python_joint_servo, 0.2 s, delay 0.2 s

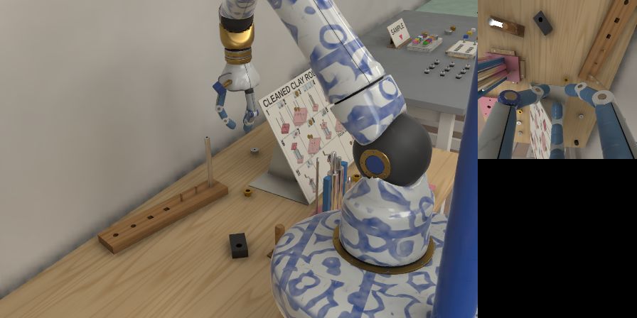R joints 15 37 -32 93 22 58 -21, 450 -300 258, -1 2 -100, 83 -55 -2, 27, tips 0 -22 147, 19 11 146, -19 11 147. Torso joints 585. Base. Camera -45 716 785, 39 -78 -48, -90 -42 -5
arm.servo_j([0.260, 0.638, -0.564, 1.623, 0.390, 1.017, -0.364])
arm.gripper.move(0.027)
arm.move_thumb(0.000, -0.022, 0.147)
arm.move_index(0.019, 0.011, 0.146)
arm.move_middle(-0.019, 0.011, 0.147)
torso.move(0.585)
base.move(0.000, 0.000, 0.000)

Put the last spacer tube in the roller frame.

arm.servo_j([0.316, 0.926, -0.545, 1.217, 0.491, 1.131, -0.077])
arm.gripper.move(0.028)
